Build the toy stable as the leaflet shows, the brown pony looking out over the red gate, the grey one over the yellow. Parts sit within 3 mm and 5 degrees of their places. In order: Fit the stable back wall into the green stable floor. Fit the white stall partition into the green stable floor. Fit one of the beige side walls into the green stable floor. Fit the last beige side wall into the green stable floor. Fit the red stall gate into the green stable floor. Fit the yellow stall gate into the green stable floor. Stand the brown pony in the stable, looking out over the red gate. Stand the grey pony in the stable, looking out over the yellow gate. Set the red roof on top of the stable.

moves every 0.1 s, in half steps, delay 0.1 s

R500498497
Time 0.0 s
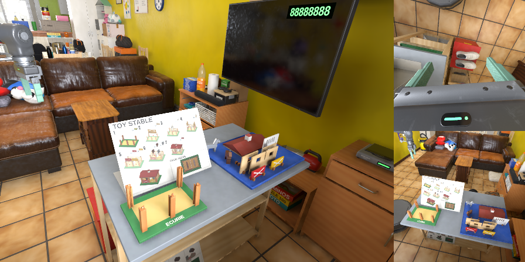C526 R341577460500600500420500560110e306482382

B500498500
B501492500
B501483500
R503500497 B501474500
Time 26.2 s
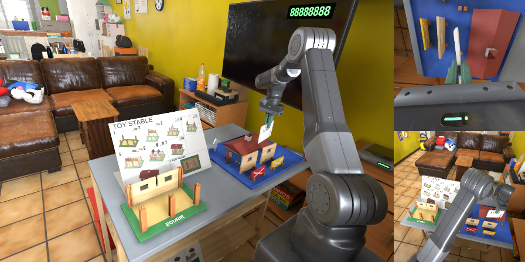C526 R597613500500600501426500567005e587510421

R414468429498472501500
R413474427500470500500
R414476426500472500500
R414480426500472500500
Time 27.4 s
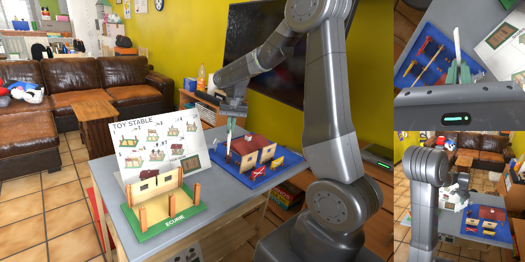C526 R541602454500600500400500510005e567489384

R413496425500470500500
R412498426500472500500
R412500426498472501500
R413502427498470501500
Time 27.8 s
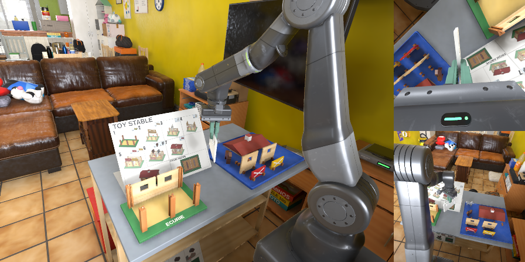C526 R522601438501600500401501488005e562487376

R413502427498470501500
R413504427498472501500
R413506427498472501500
R414508429498470501500
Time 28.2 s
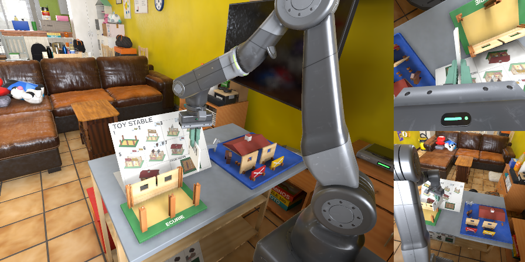C526 R503602422501600500406501467005e555488370

R414510429498470501500
R418514431500472503500
R426520437501476502500
R446520454500482500500
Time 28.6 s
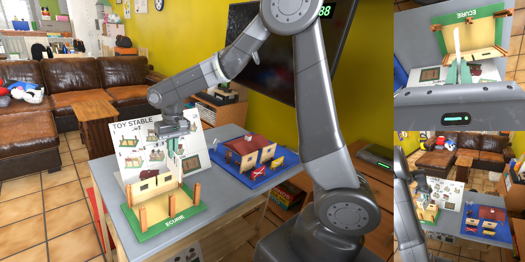C526 R485605407500600500415500447005e546491365

R467520471498488501500
R484512488
hold
hold
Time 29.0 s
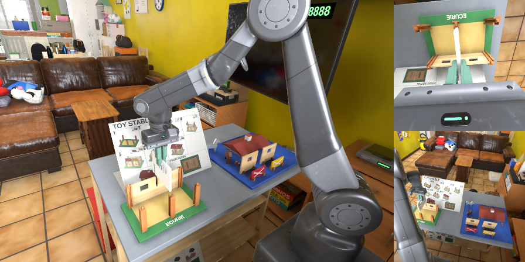C526 R478609401500600499419500441005e540493363

hold
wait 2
R507498502
hold
R506498500
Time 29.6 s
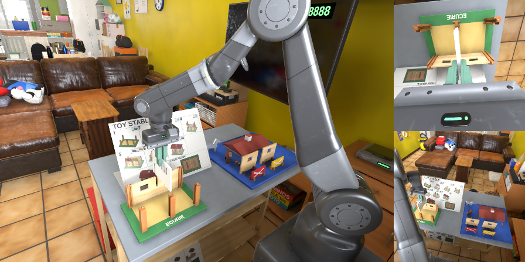C526 R478609402500600499419500441005e540493363

hold
hold
R503510500
R503522500500502500500
R503528500
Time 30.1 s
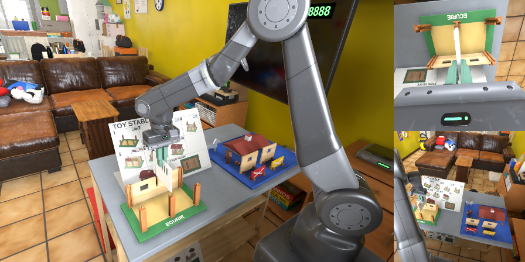C526 R479611402500600499419500441005e539494363

R503530500500500500500
R503540500
R503548500
R504544499
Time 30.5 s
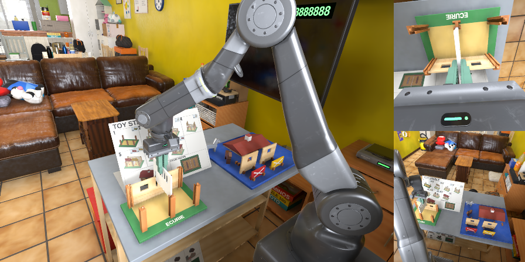C526 R478619402500600499419500442005e535496365

R504534499
R503532500
R503534500
R501542502
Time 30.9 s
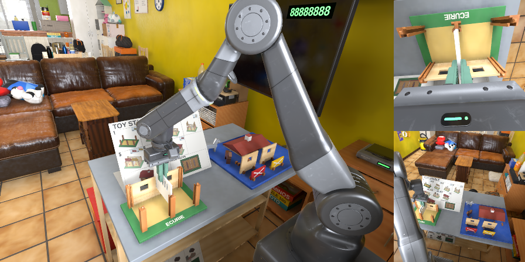C526 R479627402500600499419500442005e531500366

R501542502
R501534502
R501522502
hold
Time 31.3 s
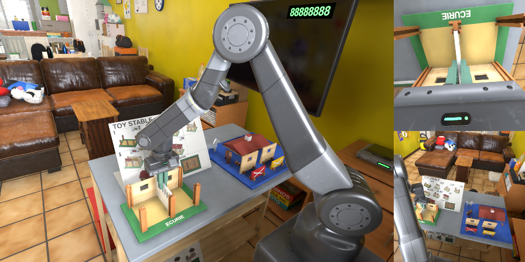C526 R479635402501600499419500442005e526504368

hold
R503500500
hold
R503500500501500502523
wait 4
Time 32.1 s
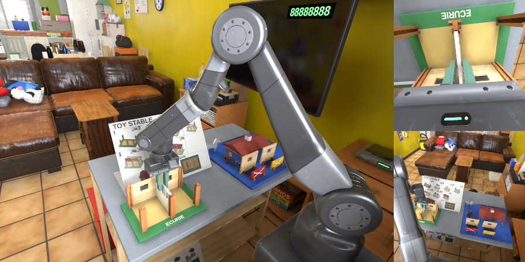C526 R479636402501600499419500442024e525505368

hold
hold
R503498500500500500500
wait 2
R502478499
R504456502
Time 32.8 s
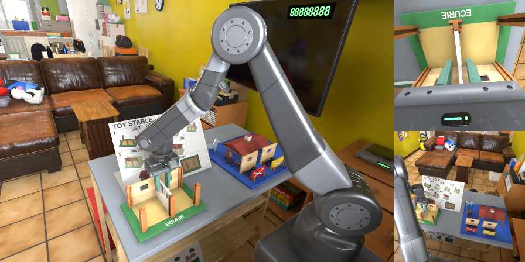C526 R479636402501600499419500442028e525505369

R518436508500506500500
R534428521500512500500
R557432538500520500500
R576444551500526500500
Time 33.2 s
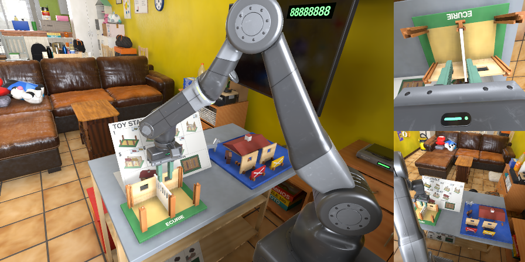C526 R482624404500600499416500445028e533498367

R590460557500530500500
R592472560500532500500
R594480562502534499500
R594484562502534499500
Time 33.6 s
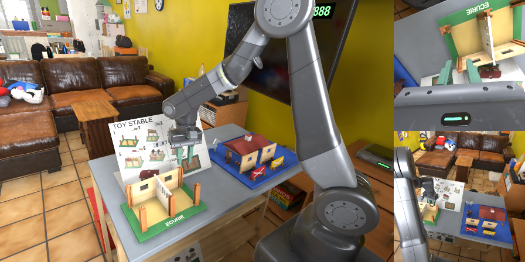C526 R499615416500600499407499464028e547492371

R595490560502532499500
R594494562502532499500
R594496562502534499500
R595498563500534500500
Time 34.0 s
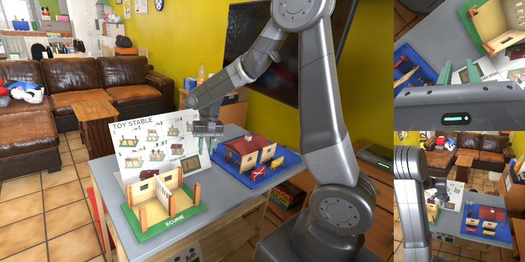C526 R519613430500600499401500488028e556489376

R596500562500534500500
R594504562502532499500
R594504562502532499500
R594506562500534497500
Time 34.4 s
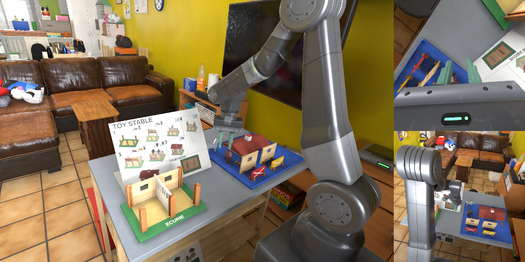C526 R539613443499600499401500514028e564489383

R594508562500534497500
R592510560502532499500
R594510562502532499500
R592514560502534499500
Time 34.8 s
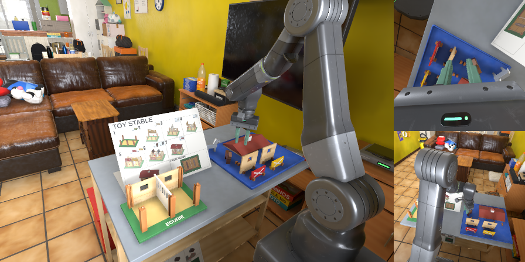C526 R559615457500600499407500538028e571492392

R592516560502534499500
R592516560502532499500
R592518560502532499500
R589520560502532499500
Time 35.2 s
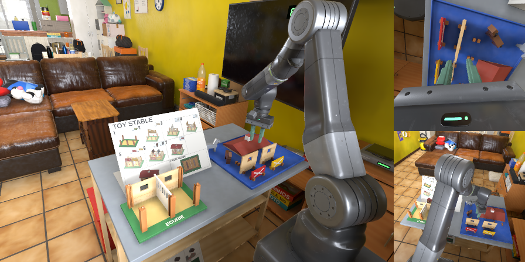C526 R579618470500600499419500559028e578496403

R586522555502530499500
R579524551502528499500
R558526537503522500500
R535524522503514500500
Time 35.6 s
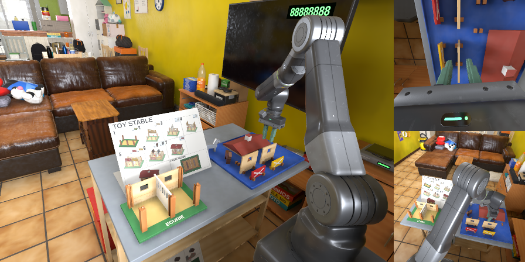C526 R598623483500600499435501576028e587504414

R515512508
hold
R500498497
hold
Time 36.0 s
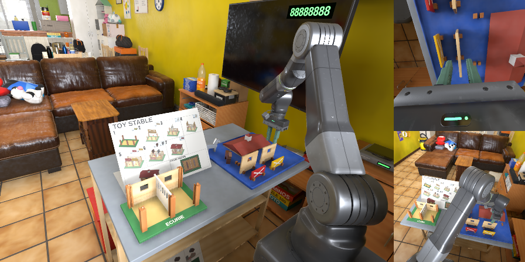C526 R603627486500600500440500580028e589507418

hold
hold
R497498497
R495498497
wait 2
